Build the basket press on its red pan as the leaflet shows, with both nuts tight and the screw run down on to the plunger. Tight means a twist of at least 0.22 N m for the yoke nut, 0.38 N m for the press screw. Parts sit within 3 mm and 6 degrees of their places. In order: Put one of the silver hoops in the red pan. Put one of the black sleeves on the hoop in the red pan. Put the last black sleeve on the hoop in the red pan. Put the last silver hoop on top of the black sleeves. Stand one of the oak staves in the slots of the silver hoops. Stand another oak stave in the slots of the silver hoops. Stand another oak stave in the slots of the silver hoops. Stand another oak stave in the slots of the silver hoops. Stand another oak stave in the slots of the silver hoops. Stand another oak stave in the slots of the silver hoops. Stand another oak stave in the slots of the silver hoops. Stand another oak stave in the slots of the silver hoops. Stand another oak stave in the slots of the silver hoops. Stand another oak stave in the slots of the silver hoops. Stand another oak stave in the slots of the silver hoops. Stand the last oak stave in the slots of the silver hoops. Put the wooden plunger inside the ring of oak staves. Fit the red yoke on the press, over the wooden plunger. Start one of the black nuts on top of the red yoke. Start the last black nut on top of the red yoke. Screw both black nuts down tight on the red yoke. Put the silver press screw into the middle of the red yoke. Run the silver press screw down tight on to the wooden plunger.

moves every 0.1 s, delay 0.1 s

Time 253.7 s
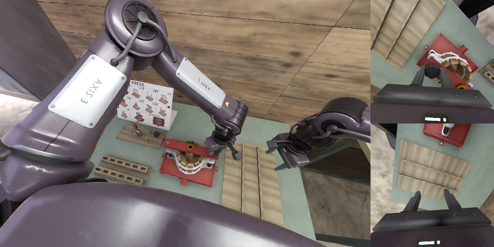C554 R588632298500600500487500599060e624533241 L533644312500600500404500473036e476525315

L499497499
L499497499500501500500
hold
hold
hold
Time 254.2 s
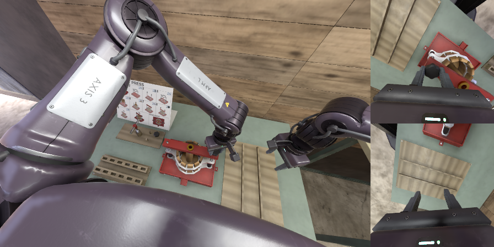C554 R588632297500600500487500599060e624533240 L533643312500600500403500478036e476524313

L499500499
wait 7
R499500499500500500492 L499500499500500500518
hold
hold
hold
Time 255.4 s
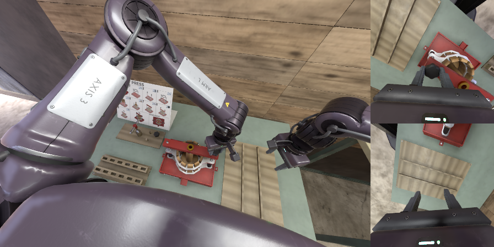C554 R588632298500600500487500599060e624533240 L533643312500600500403500478036e476524314

hold
hold
hold
L498496500
L498488499
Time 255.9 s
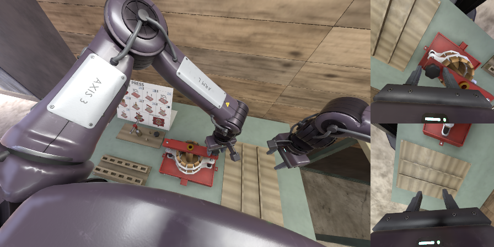C554 R588632298500600500487500599052e624533240 L533643312500600500403500478054e476524314

L498478499
L497470500500498500500
L491474506500492500500
L482486515500483500500
L472501524500474500500
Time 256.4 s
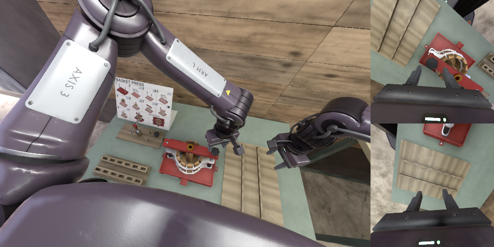C554 R588632298500600500487500599052e624533241 L531631313500600500404500473054e470517313

L465513531500467500500
L461520535500463500500
L462522535500463499500e466524516
L462522533500463499500e464527514
L461521533501463500500e464530511
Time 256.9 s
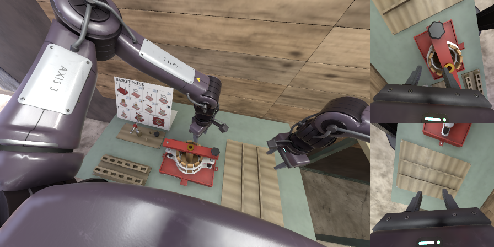C554 R588632298500600500487500599052e624533240 L514638330500600500438500422054e453524320

R495500499500499500500 L461522533501462501500e466531508
R489500502500497500500 L460524531500462500500e471529505
R477500505500494500500 L459527528500463500500
R464499509500491500500 L459529525500463500500
R454498511500489500500 L458530522500462500500
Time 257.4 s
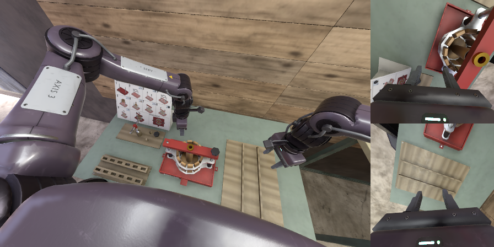C554 R583632299500600500482500598052e623532244 L493650348500600500505500400054e435539324

R448498512500487500500 L457531519501462500500
R446498512500487500500e470491545 L458532517501463500500
R446498512500487500500e466491543 L459532517501463499500
R448498512500487500500 L459532516501464499500
R450498512500487500500 L460531515500465500500
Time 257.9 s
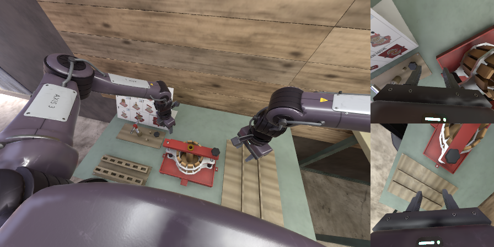C554 R556631306500600500460500592052e609528267 L470668359500600500570500429054e423553322

R456500510500488501500 L466528513500469500500
R465504508501491501500 L475525510501476500500
R477507504501494500500 L485520506501485500500
R489508501500497500500 L494514502500494500500
R498506500 L499508500500498501500
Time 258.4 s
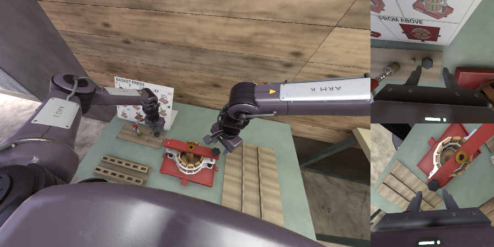C554 R535631311501600500443500582052e594528281 L454682366501600500596499473054e420564319

R501504499
hold
L500500498
hold
hold
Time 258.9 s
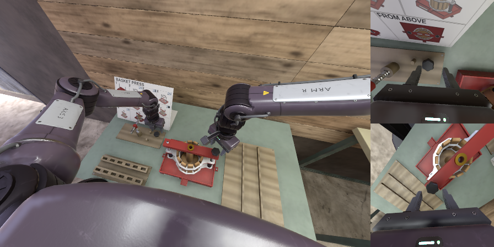C554 R534633311500600500442500582052e592529282 L453684366500600500597500475054e421565319

hold
hold
hold
R502501499 L502500499
hold
hold
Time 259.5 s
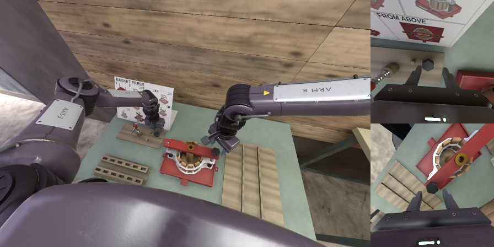C554 R534633312500600500442500582052e592529282 L454684366500600500597500474054e421565319

L501500498
hold
hold
L500500499
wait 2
L499501499500496500500
L498502499500490500500
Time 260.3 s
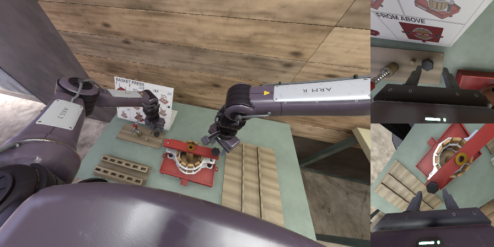C554 R534633312500600500442500582052e592529282 L454684366500600500597500475054e421565319

L495504499500481500500
L494506499500474500500
L493509498500473500500
L494511499500476500500
L497516499500485500500
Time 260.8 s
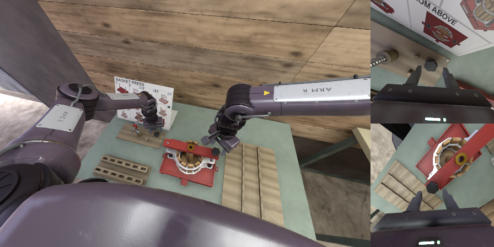C554 R534633312500600500442500582052e592529282 L450688366500600500599500516054e420569318

L500520499501493500500
L500516499
L501510499
R501500498 L500505498
hold
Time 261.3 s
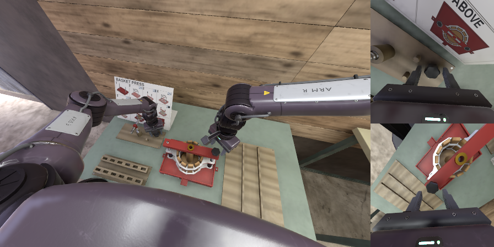C554 R534633312500600500442500582052e592529282 L450695366500600500597500526054e423576317

hold
hold
L501500500500500500460
L501500499500500500460
L500500498500500500460
hold
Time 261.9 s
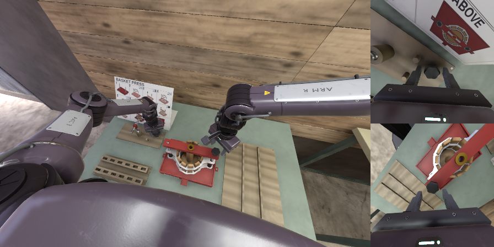C554 R534633312500600500442500582052e593529282 L450696366500600500597500526054e423576317

hold
L501500499500500500460
L501500499500500500490
L501500499500500500490
L500499499500500500490
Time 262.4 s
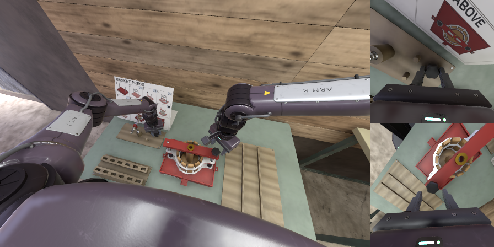C554 R534633312500600500442500582052e593529282 L450696366500600500597500526036e423576317

L500494499
L500486499e496488503
L501473498500499500500
L501462496500497500500
L502456495500494500500
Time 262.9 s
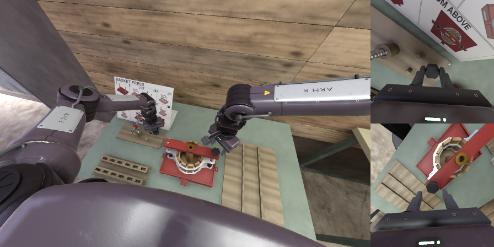C554 R534633311500600500442500582052e592529282 L450687366500600500596499527036e420571317

L503455493500491500500
L506454491500486500500
L507454488499481500500
L510456484499473500500e489483496
L514458480499464500500
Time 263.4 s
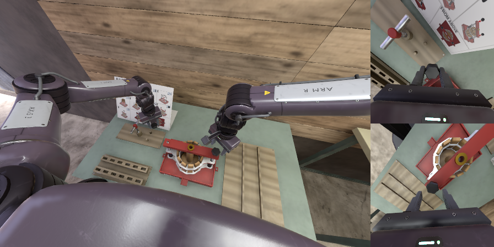C554 R534633312500600500442500582052e593529282 L453661362501600501585499552036e407559314

L516464476499458500500
L517472474499455501500
L518479474500454501500e499494500
L517485474500453500500e501486502
L518489474499452499500e504485504
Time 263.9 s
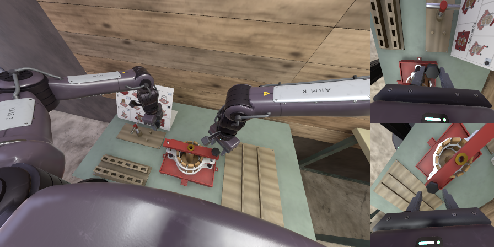C554 R534633312500600500442500582052e593529282 L462645349500600501520499598036e402554311

L518491474499453500500e506487505
Re500501500 L517492473500453500500e508486506
L517492473500453500500e509488505
L517492474499454500500e511490506
L516494476499457500500e510493506
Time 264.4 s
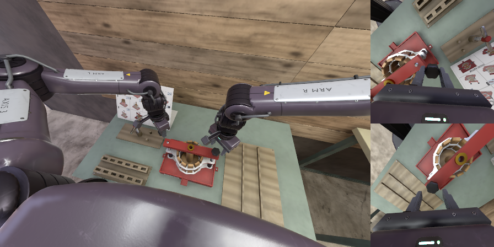C554 R534633312500600500442500582052e593530282 L471640335500600501436500577036e405547313

L514497480500464500500e508500505
L511501485500471500500e505504504
L506505490500481500500e503502503
L503506494500491500500e502503502
Le501503501
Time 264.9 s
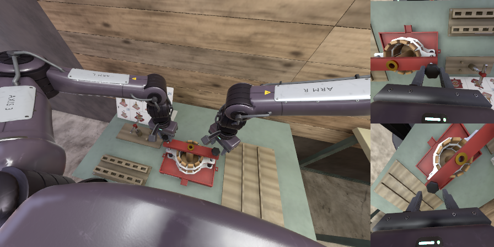C554 R534633312500600500442500582052e593529282 L476639327500600500406500534036e408546315

Re499497500 L500502498500499500500
hold
hold
hold
hold
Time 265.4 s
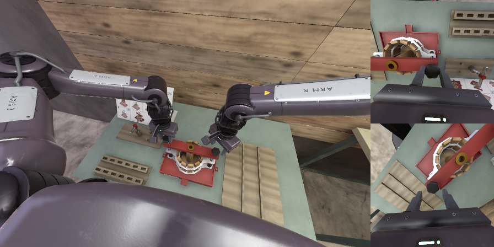C554 R534633312500600500442500582052e592529282 L476640327500600500405500532036e408546315

L501500499
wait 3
L501503499
L502505499
L502507498
L502507498
L501507498
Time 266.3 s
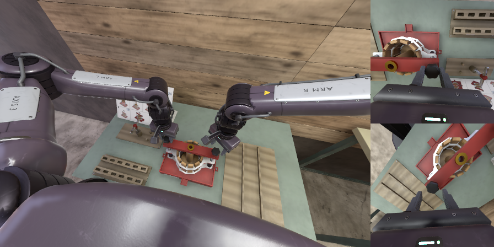C554 R534633312500600500442500582052e592529282 L477642327500600500405500532036e409547316

L500505499501504500500
L502504498501522499500
L502504498500542500500
L502504498500551500500e504493502
L502504498500553500500e504491502
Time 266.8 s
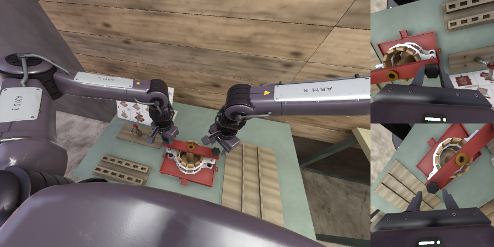C554 R534633312500600500442500582052e593529282 L477643327500600501420499561036e410547317

L502504498500554500500e505492502
L502504498500553500500
L502504497500553500500
L502504497500554500500
L502504497500554501500e508492503
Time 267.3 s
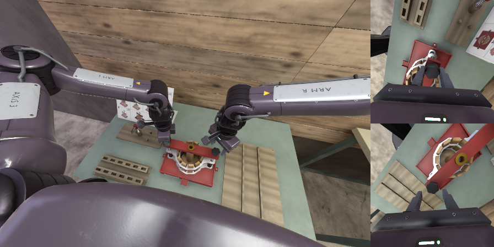C554 R534633312500600500442500582052e593529282 L477644327500600501507499600036e411544317

L502504497500553501500e508491503
L502504497500553500500e507492502
L502504497500553500500
L502504497500553500500
L502504497500554500500
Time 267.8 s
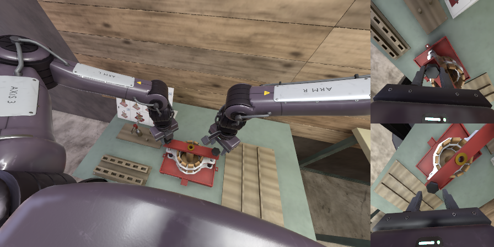C554 R534633312500600500442500582052e593529282 L477643327500600500588500548036e413539317

L502504497500554500500e502502501
L502504497500553500500e502501501
L502504497500553500500e504502502
L502504497500554501500e502503502
L501504497501553500500e504500501
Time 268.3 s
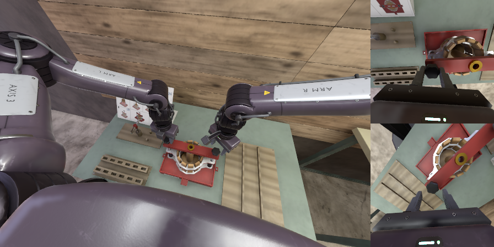C554 R534633312500600500442500582052e593529282 L477644327500600500588500452036e413538317

L501504497501553500500e503501501
L501504497500553501500e503504502
L501504497500554501500e504500502
L501504497501554500500e504497501
L501504497501553500500e503502501
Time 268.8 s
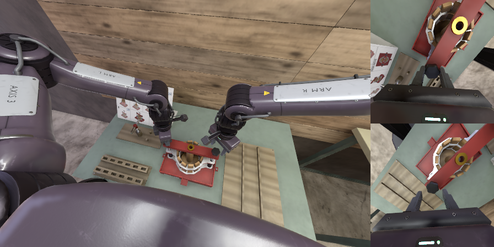C554 R534633312500600500442500582052e593529282 L477644327500600500507500400036e414538317

L501504497501553501500e503502502
L501504498501553500500e506497502
L501504498501553500500
L501503498500550500500
L501500498500531500500
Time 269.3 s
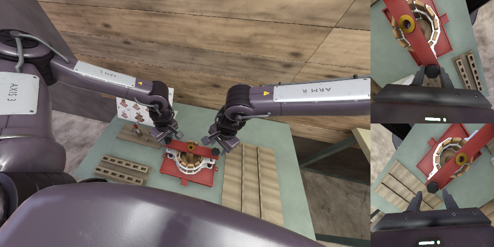C554 R534633312500600500442500582052e592529282 L477644327500600500420500440036e415537318

L502497498501512500500
L502496498
hold
hold
hold
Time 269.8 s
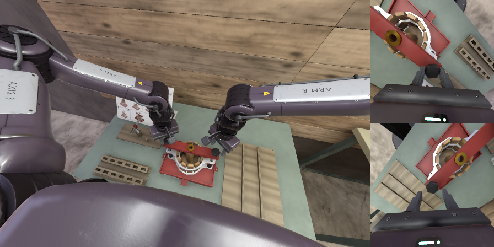C554 R534633311500600500442500582052e592529282 L477644326500600500407500464036e415535317

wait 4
R500501497
hold
hold
R501501498
hold
L501500498500500500500
hold
hold
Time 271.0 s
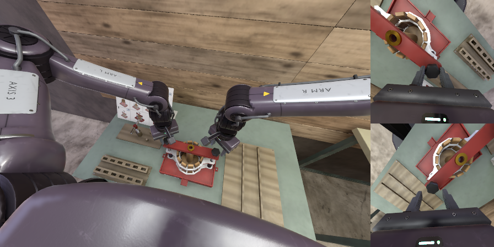C554 R534633311500600500442500582052e592529282 L477644326500600500407500464036e415535317

hold
L501500499
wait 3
R501502499 L501500499500500500510
R500506499 L501498498500498500500
R500512499 L501497498500497500500
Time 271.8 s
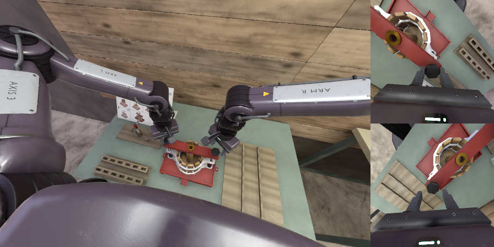C554 R534634312500600500442500582052e592529282 L477644327500600500407500464036e415535317

R500519499501499501500 L502496498500497500500
R501523499 L501498498500493500500
R501519499 L500501498500476500500
R500512499 L499502499500458500500
L499501499500450500500
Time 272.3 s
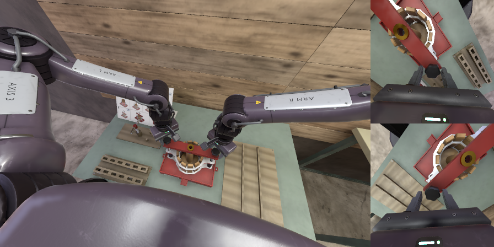C554 R534643312499600500442499581052e591535284 L477643326500600500421500439046e414536317

L500501499501449500500
L500501498501448500500e497506500
L501501498500448500500
R501501499 L501500499500449500500
L500501499500448500500
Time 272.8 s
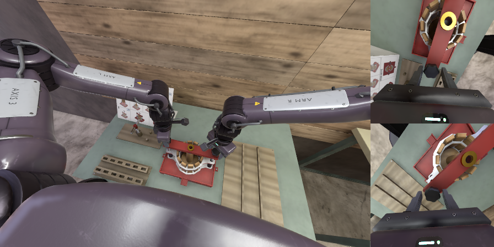C554 R534644312499600501442499581052e591536285 L477643326500600500506500400046e412541317

L500501499500448499500e497504499
L500501499500448499500
L500501499500448500500
L500501499500449500500
L500501499500449500500
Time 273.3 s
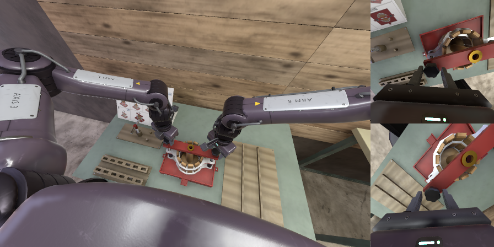C554 R534644312499600501442499581052e591536285 L477644326500600500587500450046e410545316

Re500501500 L501501499500448500500e501504501
L501501498500448500500
L501500498500448500500
L500501498500448500500
L500501500500448500500e501504501
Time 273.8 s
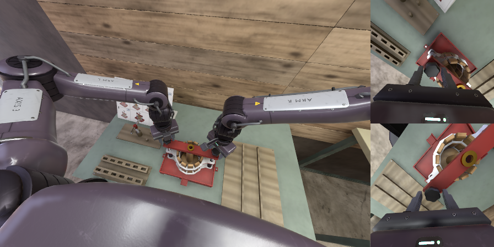C554 R534644312499600500442499581052e591536285 L477644326501600500589499545046e409549316

Re500500500 L500501499500448500500e504495502
L501500499500449500500
L501500498500449500500e501501501
L500501498500448500500
L500501499500448500500e502499502
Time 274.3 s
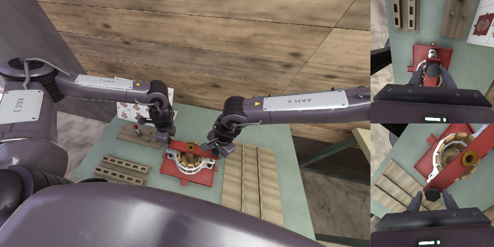C554 R534645312499600500442499581052e591536285 L477644326500600501513499599046e409550316

L500502499500448500500e502496502
L501501499500448500500
L500501499500448500500e501502501
L500501499500448500500
L500500498500452499500
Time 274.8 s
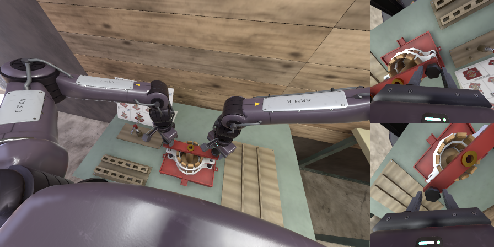C554 R534644312499600500442499581052e591536285 L477644327500600501424499565046e409550316

L500500498500470499500
L500501499500490500500
hold
hold
hold
hold
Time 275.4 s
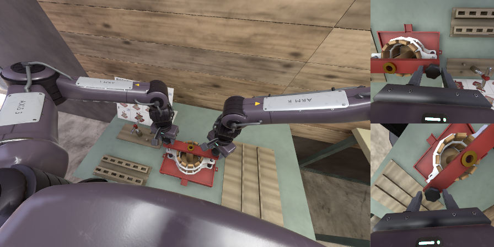C554 R534644312499600500442499581052e591536285 L477644326500600500406500533046e408552316

hold
R499500499
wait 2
R501501499
hold
R501501499500501500460 L500500499500501500460
R500501499500503500460 L500500499500502500460
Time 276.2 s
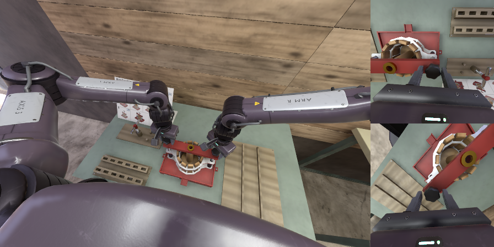C554 R534644312499600500442499581052e591536285 L477644326500600500406500534046e408552316

R500500499500503500460 L501500499500503500460
R500500499500503500500 L501501498500503500500
R501501499500514500500 L501501498500514500461
R501501498500533500460 L502501498500534500500e503495502
R500501499500547500490 L502501498500548500500
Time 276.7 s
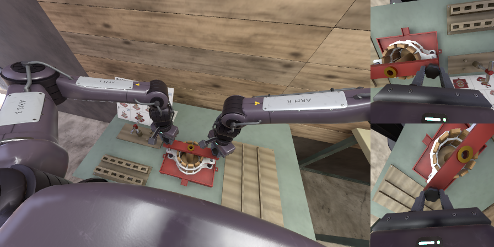C554 R534644312500600500458500591036e592537285 L477644327500600500413500550036e409552316

R500501499500551500490 L502501498500552500500
R500501500501551500490e504510499 L502501498500553500500e504492503
R500501500501550500500 L502501498500553500500
R500501500500550501500 L502501498500553500500
R500501500500551501500 L502501497500553500500e504492502
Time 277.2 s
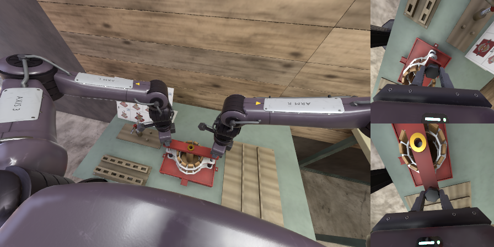C554 R534644312500600500550500587036e594543284 L477644327500600500493500600036e410548316

R500501500501551500500 L502501497500553500500
R500501500501551500500 L502501497500553500500
R500501500500551501500e500500500 L502501497500553500500e505491502
R501501500500551500500e499495501 L502501497500553500500
R501501500501551500500 L502501497500553500500
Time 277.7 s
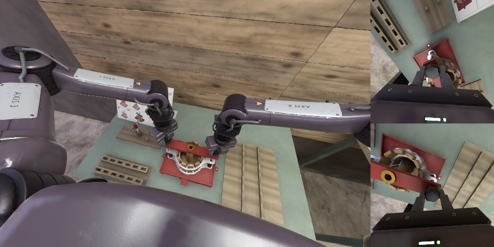C554 R534644312500600500600500508036e596548283 L477644327500600500580500560036e411544317

R501501500501551500500e500499500 L502501497500552500500
R501501500500551500500e500497501 L502501497500552500500
R501501500500551500500e500499501 L502501497500553500500
R501501500501551500500e500498500 L502501497500553500500
R501501500500551500500 L502501497500553500500
